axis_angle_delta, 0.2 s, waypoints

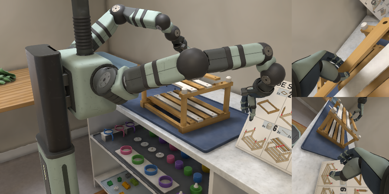R 468 -452 175, -1 1 -100, 43 90 0, 42, tips 13 12 105, 18 66 105, 3 66 105, -11 67 102. L 559 -30 219, -1 -6 -100, -100 3 1, 25, tips 13 -20 104, 18 -58 105, 4 -58 106, -11 -58 102. Base. Camera -333 -1079 634, 48 79 -38, 85 -53 -2

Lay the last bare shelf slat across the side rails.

right position: 0.0 -0.1 0.0; gripper: 4.2; thumb: 0.0 0.0 0.0; index: 0.0 0.0 0.0; middle: 0.0 0.0 -0.1; ring: 0.0 0.0 0.0
left position: -0.1 -0.1 0.0; rotation: 0.33 -0.94 0.03 0.4; gripper: 1.1; thumb: -0.1 -1.4 -0.3; index: 0.0 0.6 -0.1; middle: -0.1 0.4 -0.2; ring: 0.0 0.2 0.0
base: 0.0 0.0 0.0
